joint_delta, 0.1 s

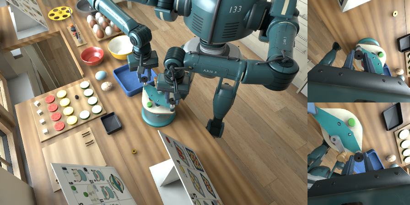R joints 120 55 -119 128 -79 76 33, 350 -207 173, 0 0 -100, 57 -82 0, 27. L joints 94 5 -90 88 94 -90 96, 415 -61 173, 0 0 -100, 22 -98 0, 27. Torso joints 443. Base. Camera 921 92 869, -54 -25 -80, -38 92 -3

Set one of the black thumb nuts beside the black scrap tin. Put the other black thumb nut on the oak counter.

R534527510494534536467496 L519522512510519484490496
